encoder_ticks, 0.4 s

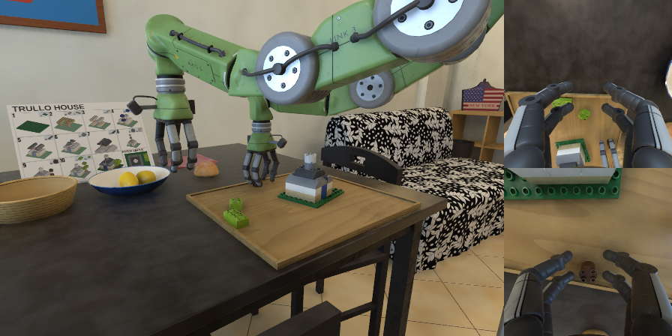R joints -25 33 12 49 143 114 63, 570 31 35, -1 0 -100, -26 97 0, 44, tips 18 -30 147, 18 30 147, -18 31 147, -18 -30 147. L joints 19 -15 75 50 124 143 -74, 478 331 151, 0 0 -100, 100 1 0, 45, tips 19 31 147, 18 -30 147, -18 -30 147, -18 30 147. Torso joints 701. Base. Camera -137 540 303, 80 -54 -26, -56 -83 -1
1763,2418,2179,2602,3671,3341,2759,44,18,-30,147,18,30,147,-18,31,147,-18,-30,147,2260,1872,2907,2621,3461,3671,1208,45,19,31,147,18,-30,147,-18,-30,147,-18,30,147,701,0,0,2048

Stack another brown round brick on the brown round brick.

1763,2425,2165,2593,3685,3314,2774,44,18,-30,147,18,30,147,-18,30,147,-18,-30,147,2260,1872,2907,2620,3461,3671,1208,45,19,30,147,18,-31,147,-18,-30,146,-18,30,147,701,0,0,2048
